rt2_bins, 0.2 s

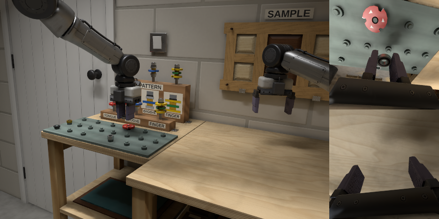R 250 -99 129, 0 0 -100, 0 -100 0, 94. L 257 390 82, 0 0 -100, -40 -92 0, 27. Base. Camera -631 189 325, 97 7 -24, 8 -100 3

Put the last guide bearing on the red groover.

0 128 128 128 128 128 128 0 152 138 149 128 128 128 209 128 128 128
